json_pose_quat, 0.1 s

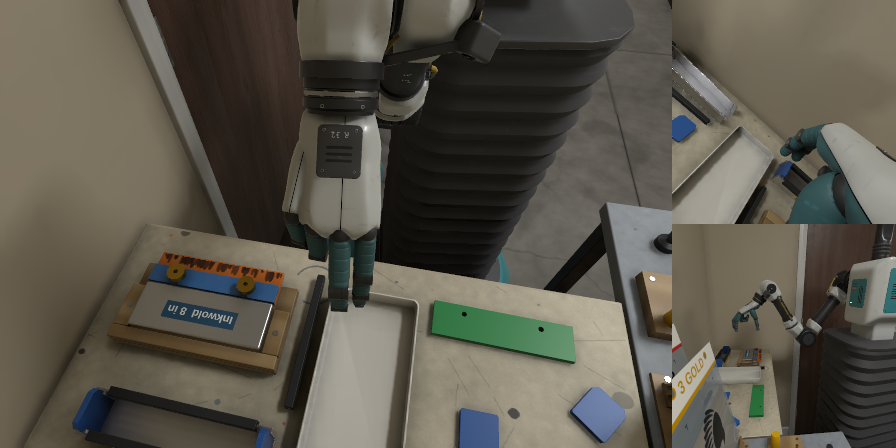R 494 -242 256, 0 0 -100, 100 -2 0, 89, tips 15 -6 124, 23 96 126, 6 100 125, -10 40 66, -22 39 60. Base. Camera 709 -241 610, -57 -5 -82, -6 100 -2
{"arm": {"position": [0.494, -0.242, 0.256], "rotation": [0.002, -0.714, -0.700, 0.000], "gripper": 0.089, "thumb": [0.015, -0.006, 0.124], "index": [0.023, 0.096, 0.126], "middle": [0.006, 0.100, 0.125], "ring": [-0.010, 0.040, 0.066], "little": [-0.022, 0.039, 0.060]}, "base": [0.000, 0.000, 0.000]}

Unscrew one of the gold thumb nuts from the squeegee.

{"arm": {"position": [0.482, -0.284, 0.232], "rotation": [0.003, -0.747, -0.665, 0.000], "gripper": 0.067, "thumb": [0.015, 0.007, 0.124], "index": [0.024, 0.085, 0.126], "middle": [0.006, 0.088, 0.125]}}
